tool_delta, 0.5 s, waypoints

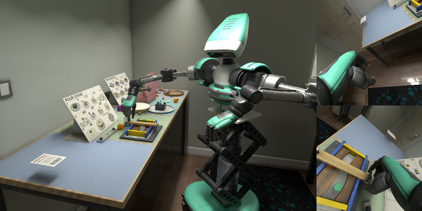R -167 458 1251, 0 100 -1, -34 -1 -94, 21, tips 15 23 125, 15 73 125, 7 44 74, -10 40 66, -22 39 59. L 214 371 734, 0 100 1, 100 0 5, 19, tips 15 -23 124, 15 -71 126, 6 -43 74, -10 -40 66, -21 -39 59. Base. Camera 546, 0 29 96, 100 0 0

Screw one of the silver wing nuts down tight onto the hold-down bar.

R487504500500500500501t501499500i499501500m500500500r500500500l501500499 L500500500500500500501t500500500i500500500m500500500r500500500l500500500 B500500500
